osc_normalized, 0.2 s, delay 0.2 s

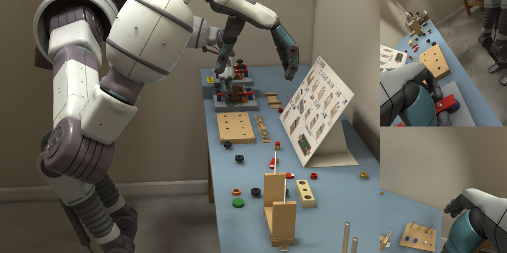R 470 -601 1352, 1 1 -100, 96 -26 1, 119, tips 21 -14 152, 30 130 154, 6 130 155. L 494 510 847, -1 0 -100, -5 100 0, 17, tips 24 -31 133, 26 -84 135, 9 -54 89. Base. Camera 331 -1613 1696, 0 91 -42, 100 -2 -3

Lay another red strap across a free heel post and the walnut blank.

[0.000, 0.000, 0.000, 0.000, 0.000, 0.000, -1.00, 0.000, 0.000, 0.000, 0.000, 0.000, 0.000, 0.000, 0.000, 0.000, 0.005, -0.019, 0.085, 0.000, 0.000, 0.007, 0.72, 0.000, 0.000, 0.000, 0.000, 0.000, 0.000, 0.000, 0.000, 0.000, 0.000, 0.000, 0.000]
